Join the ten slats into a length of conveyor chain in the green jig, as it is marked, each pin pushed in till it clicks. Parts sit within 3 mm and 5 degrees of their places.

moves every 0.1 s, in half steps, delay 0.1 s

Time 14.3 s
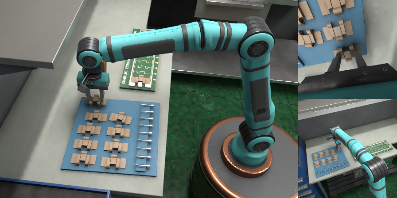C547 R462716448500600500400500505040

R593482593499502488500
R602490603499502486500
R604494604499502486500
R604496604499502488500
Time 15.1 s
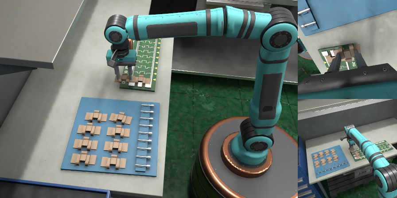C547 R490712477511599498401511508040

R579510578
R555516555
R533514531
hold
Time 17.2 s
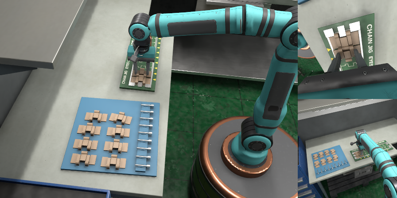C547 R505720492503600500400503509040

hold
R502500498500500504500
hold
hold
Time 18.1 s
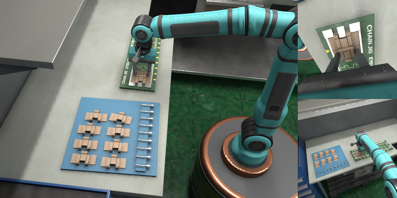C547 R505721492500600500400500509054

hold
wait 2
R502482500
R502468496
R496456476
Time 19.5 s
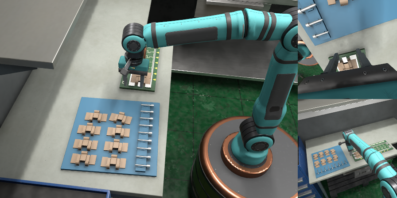C547 R497713463500600501401500514054

R461498360498508500500
R460500363498508500500
R463506370498508500500
R471512396
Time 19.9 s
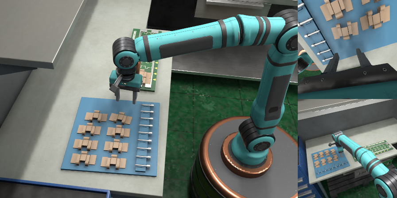C547 R490713442500600501402500519054

R481518426
R490514459
hold
hold
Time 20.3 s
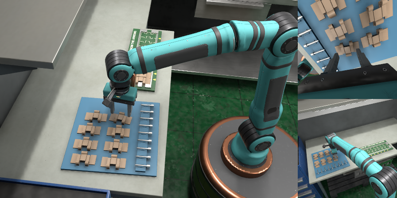C547 R487716430500600500402500521054

hold
R502498500
R502498500
R502500500
R500510500
R500520500
R500528500
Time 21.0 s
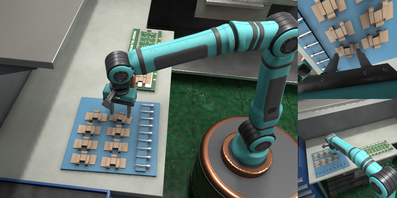C547 R487717429500600500402500521054

R502528500
R502522500500500502500
hold
hold
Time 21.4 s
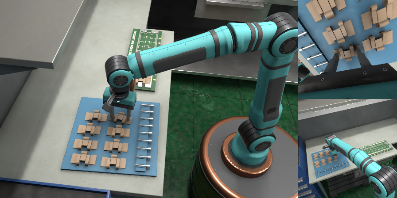C547 R487721429500600500402500521054

R502498502
hold
R502498502500500500460
R502498502500500500460
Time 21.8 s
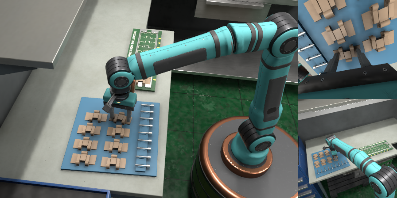C547 R487722429499600500402499521054

R502498502500500500460
R500498500500500500490
R500498500500500500490
R500498500500500500490
hold
R502498502
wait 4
R502482500
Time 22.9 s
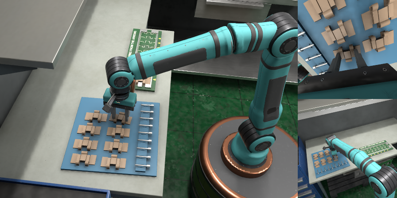C547 R487722429499600500402499520040

R503464504
R505450515
R511446534
R518454568499498496500
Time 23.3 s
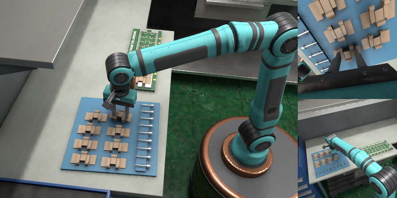C547 R487717430499600500402499520040

R527466601498494492500
R534480626498494490500
R537490637500492490500
R539496641500494490500
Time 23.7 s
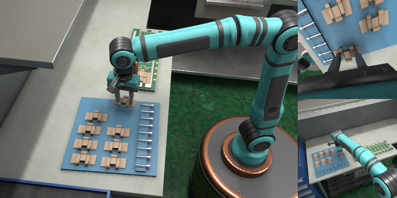C547 R491712445503600499402503518040

R542496643500494490500
R540498643500494490500
R541498643500494490500
R540498644500492490500
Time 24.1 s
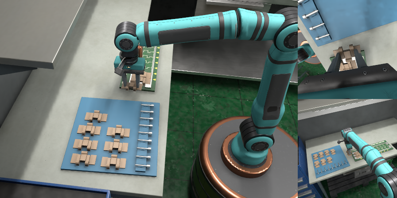C547 R497712467508600498401509515040

R540498642500492488500
R539500638500492488500
R536504631501494490500
R530512605501496492500
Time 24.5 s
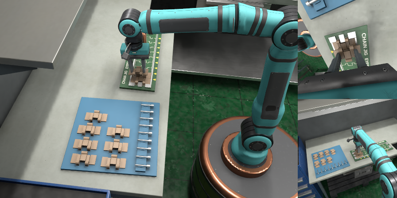C547 R502712489514599498402514511040

R522518576
R512516543
hold
hold
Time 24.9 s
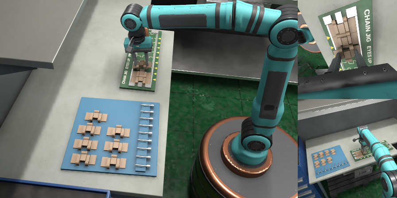C547 R505715501517599499402517509040

hold
hold
R504500498498500502500
R504504498
R504506498
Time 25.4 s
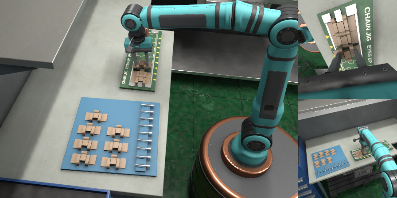C547 R506715501517599498402517509040

R504506500
R504506500
R506506499500500504500
R506506497501500510500
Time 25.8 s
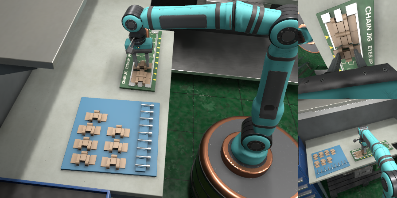C547 R506717502516599498402516509040

R506508497502500518500
R504510498502500520500
R502512500502500520500
R502510498502500518500
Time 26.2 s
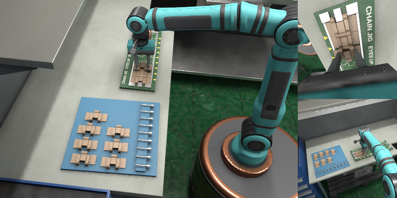C547 R506718501508600499401508509040

R500510498501500514500
R502508498501500512500
R502506498
R502504498501500506500
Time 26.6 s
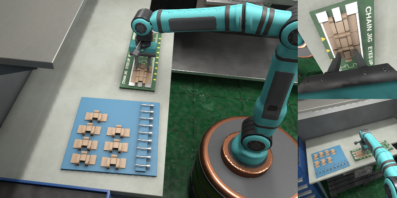C547 R506720501501600499400501509040

hold
hold
hold
hold
R502498500500500500514
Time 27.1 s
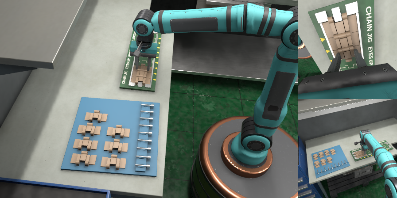C547 R506721501499600499400499509040

hold
hold
hold
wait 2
R502482498
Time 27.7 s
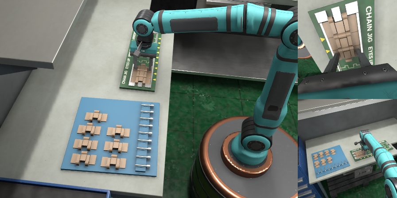C547 R506721501499600499400499509054

R499466494
R488456475
R471456448
R452468416500498500500
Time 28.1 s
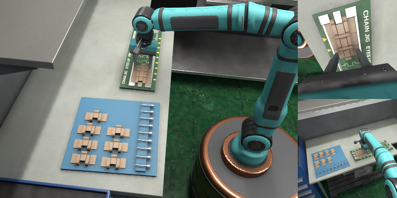C547 R505716500499600499400499509054

R436480391
R429490376500498500500
R422494368500498500500
R423498366
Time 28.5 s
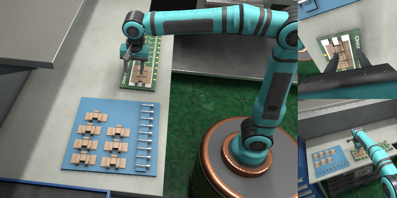C547 R495714484499600500400499508054

R421496366500498500500
R421498366
R422498366498498500500
R422498365498496500500
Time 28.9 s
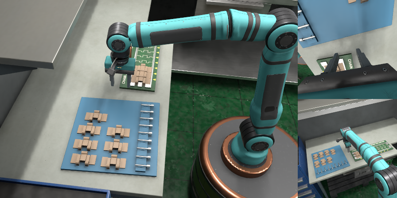C547 R483713463500600501400500507054

R422498367
R423500371
R426506376
R440512399
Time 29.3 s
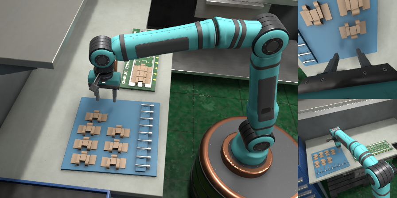C547 R470714442500600500400500506054

R458518426
R478514459
hold
hold
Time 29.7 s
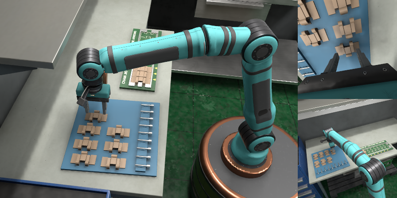C547 R464716431500600500400500506054

hold
hold
R502510500500498500500
R502520500
R502528500
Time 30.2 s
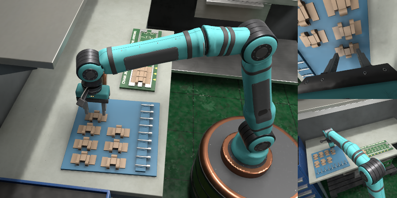C547 R463717431500600500400500505054

R500528500
R502520500
hold
hold
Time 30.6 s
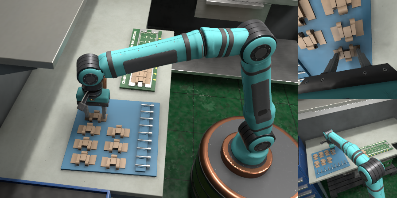C547 R463721430500600500400500505054

hold
R502498502500500502460
R502498502500500502460
R502498502500500500460
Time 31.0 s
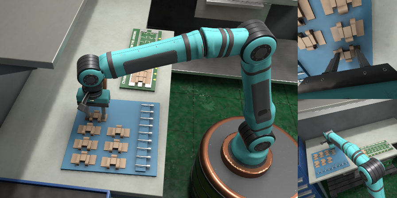C547 R463722430500600500400500505041

R502498502500500500490
R500498500500500500490
R500498500500500500490
hold
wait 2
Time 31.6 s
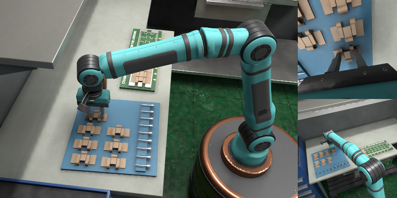C547 R463722430500600500400500505040

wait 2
R502480502
R504464504
R511448518
R522444537
R539454570500502498500
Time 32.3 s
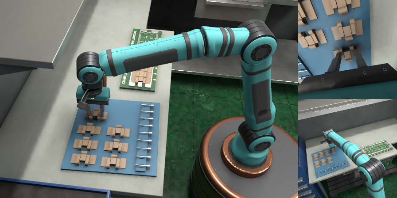C547 R463718431500600500400500505040

R555468600500502494500
R568482621500502492500
R573490632499502490500
R574494634499502490500
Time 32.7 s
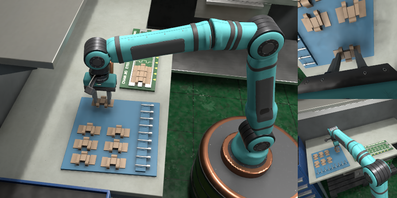C547 R470713444502600500400502506040

R576496636501502490500
R574498636501502490500
R575498636501502492500
R575498635501502492500
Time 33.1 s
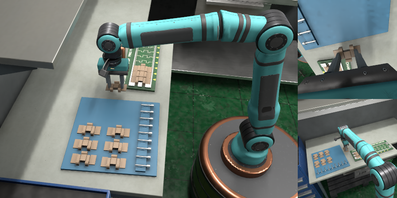C547 R482712465507600499400507507040

R575496635501502492500
R576496635501502490500
R574496635499502490500
R575500633499502490500
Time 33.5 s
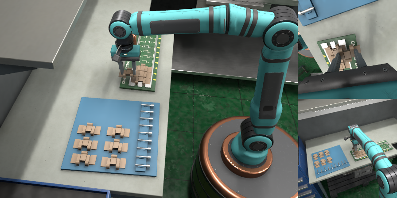C547 R493712486511599499401511508040

R570504625501500490500
R557512602
R542516573502500496500
R526514542
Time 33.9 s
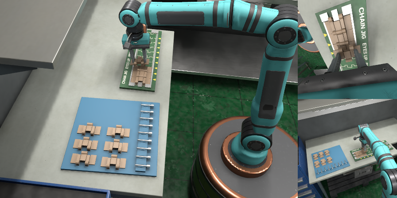C547 R504713505516599498402516508040

hold
hold
hold
R502498500
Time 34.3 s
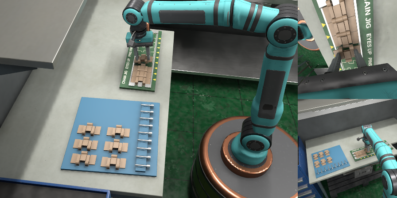C547 R507715511517599498402517509040

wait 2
R502502498
R502506498
R504508498
R506506497
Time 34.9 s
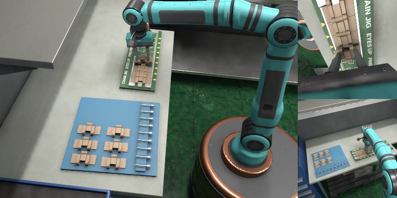C547 R507716511517599498402517509040

R506506497
R506504497500500504500
R504506498501500510500
R504508498501500516500
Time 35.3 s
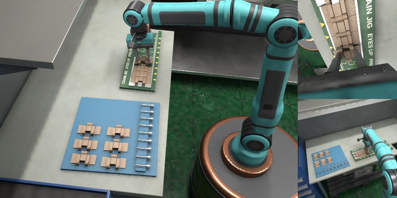C547 R507717511517599498402517509040

R502510500502500520500
R502512500502500520500
R502512498502500518500
R502508498501500514500
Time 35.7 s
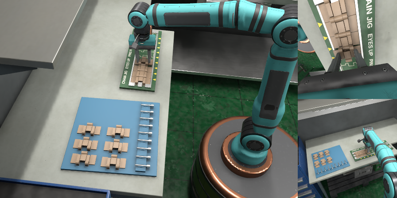C547 R507719511508600499401508509040

R502508498501500512500
R502506498
R502504498501500506500
hold
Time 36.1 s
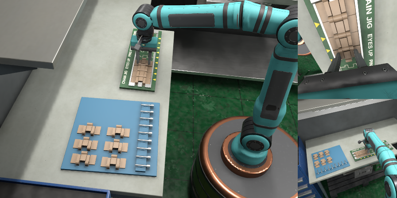C547 R507721511501600499400501509040

hold
hold
R502498498500500500514
hold
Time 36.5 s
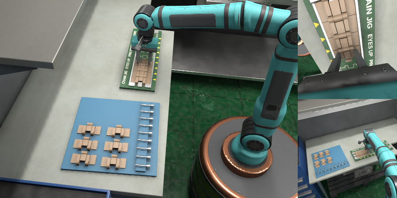C547 R507721511500600500400500509040

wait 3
R502498500
hold
hold
R502482498
R501468494
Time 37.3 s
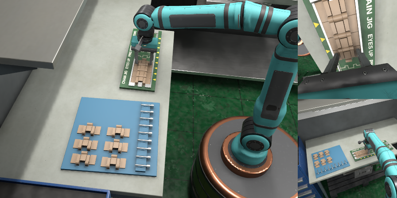C547 R507721511500600500400500509054

R496456476
R492456451
R483466417
R476478388500498500500
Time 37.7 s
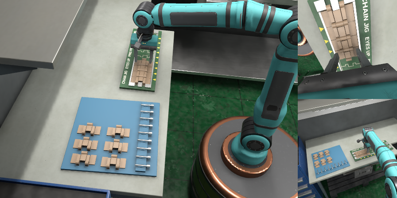C547 R506715507500600500400500509054

R475488368
R472494360500498500500
R472496356
R471498356
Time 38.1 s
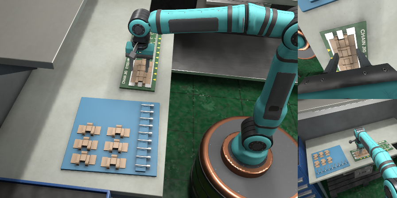C547 R502713487500600500400500508054

R471498356
R469498356498498500500
R469498356
R469498354
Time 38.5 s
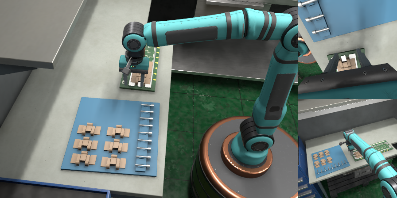C547 R497713465500600501400500507054

R470498356500498500500
R470498356
R470498356
R471500356498498500500
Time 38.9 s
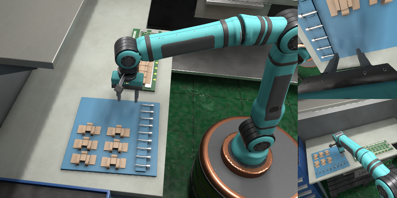C547 R492713442500600501400500506054

R471502360
R474506369
R478512395
R486516425
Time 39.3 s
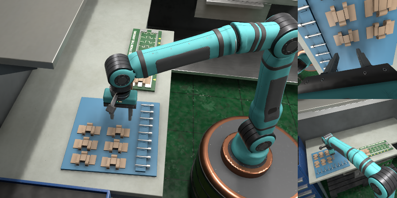C547 R487714421500600501400500506054

R492514458
hold
R500502494
hold
